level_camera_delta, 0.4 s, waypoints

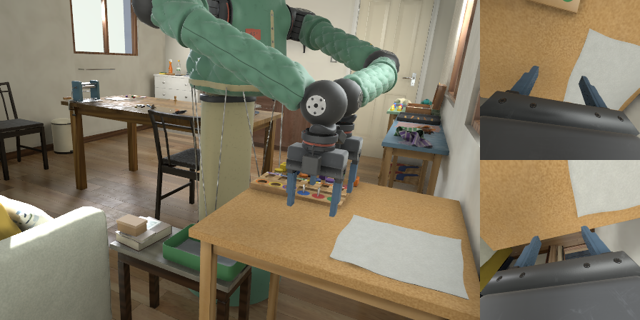R 162 284 671, 0 100 0, 88 0 -48, 80. L 238 285 810, 0 100 0, 88 0 -48, 80. Base. Camera 1151, 1 28 96, 100 -5 0

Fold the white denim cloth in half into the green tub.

R499500500500500500500 L499500500500500500500 B540534500
